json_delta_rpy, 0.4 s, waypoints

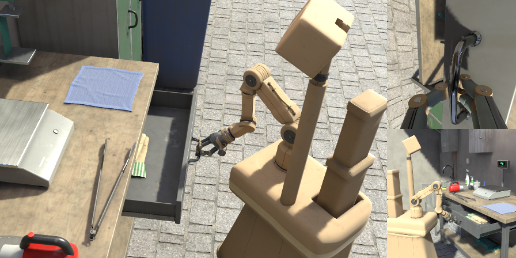R 356 176 43, 45 62 -64, 38 52 77, 0, tips 0 -1 120, 10 2 122, -10 -3 120. Camera -696 1176 1397, 56 -51 -65, -64 -77 6

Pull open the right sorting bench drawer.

{"arm": {"position": {"x": -4.9, "y": -4.5, "z": 5.4}, "rotation": {"roll": 0.0, "pitch": -0.1, "yaw": 0.1}, "grip": 0.17, "thumb": {"thumb_x": 0.0, "thumb_y": -18.0, "thumb_z": 1.4}, "index": {"index_x": 0.0, "index_y": 18.9, "index_z": -0.7}, "middle": {"middle_x": 0.0, "middle_y": 19.9, "middle_z": 1.9}}}
